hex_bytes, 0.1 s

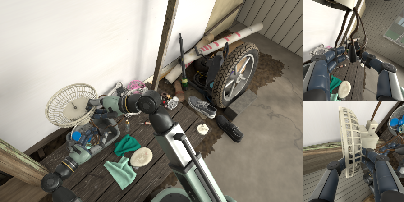R -182 601 363, -88 46 13, 45 89 -7, 0, tips 0 8 138, 12 21 150, -12 19 150. L -158 756 341, 54 8 84, 79 -39 -48, 40, tips 0 29 146, 12 -28 147, -12 -27 146. Camera 1340, 7 82 56, 100 -8 0

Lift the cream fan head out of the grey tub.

800800800800800800FFF8008008008008008008008008007FB7F3808800800800B448007DF80A80082680A8008227FF
